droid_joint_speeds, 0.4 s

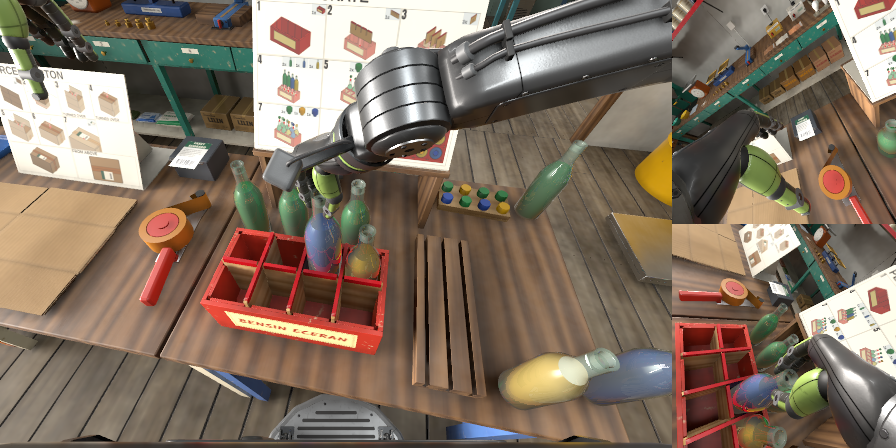R joints 126 24 -109 123 81 -53 70, 385 26 285, 0 0 -100, 80 60 0, 18, tips 14 29 124, 24 62 126, 6 62 125, -10 43 55, -22 42 51. L joints 106 63 -70 87 81 -91 23, 522 388 416, 0 0 -100, -100 -1 0, 96, tips 15 12 123, 21 -106 124, 4 -106 125, -13 -107 122, -28 -104 102. Torso joints 458. Base. Head 0 52. Camera 99 2 600, 62 0 -79, 0 -100 0

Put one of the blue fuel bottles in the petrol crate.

[-0.26, -0.06, -0.19, 0.12, -0.60, 0.06, 0.39, 0.96, 0.005, 0.000, -0.001, 0.000, 0.000, 0.000, 0.000, 0.000, 0.000, 0.000, 0.000, 0.000, 0.000, 0.000, 0.000, 0.00, 0.00, 0.00, 0.00, 0.00, 0.00, 0.00, 0.00, 0.000, 0.000, 0.000, 0.000, 0.000, 0.000, 0.000, 0.000, 0.000, 0.000, 0.000, 0.000, 0.000, 0.000, 0.000, -0.001, 0.000, 0.000, 0.000, 0.00, 0.00]
